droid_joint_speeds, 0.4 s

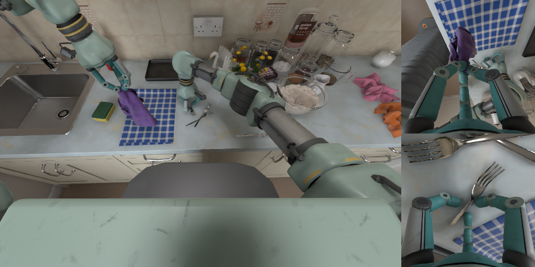R joints 71 -8 -77 43 99 -104 -29, 584 60 911, 0 1 -100, -36 93 1, 29, tips 0 -23 133, 19 11 133, -20 11 133. L joints 121 52 -114 109 -92 90 44, 455 241 1160, 0 -21 -98, 94 33 -7, 2, tips 0 3 145, 11 -4 148, 0 -12 142. Torso joints 466. Base. Head 0 60. Camera 94 3 1485, 50 0 -87, 0 -100 0

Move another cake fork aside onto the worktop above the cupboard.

[0.00, 0.00, 0.01, -0.01, 0.00, 0.00, 0.00, 0.79, 0.000, 0.000, 0.000, 0.000, 0.000, 0.000, 0.000, 0.000, 0.000, 0.00, 0.00, 0.00, -0.01, 0.00, 0.00, -0.01, 0.69, 0.000, 0.000, 0.000, 0.000, 0.000, 0.000, 0.000, 0.000, 0.000, 0.000, 0.000, 0.000, 0.000, 0.00, 0.00]
